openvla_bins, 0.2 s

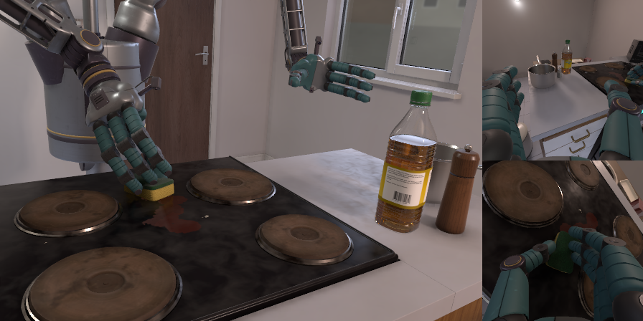R -193 29 932, 52 83 -19, -17 -11 -98, 30, tips 0 -31 232, 37 26 235, 0 27 235, -37 33 236. L 278 -237 1311, 17 39 -91, -98 -3 -19, 202, tips 0 120 232, 37 -117 234, 0 -117 234, -37 -117 234. Camera 371, 6 -95 -31

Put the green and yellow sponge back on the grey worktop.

128 124 127 128 128 128 35 128 128 128 128 128 128 128 128 128 128 128 128 128 128 128 128 128 128 255 128 128 128 128 128 128 128 128 128 128 128 128
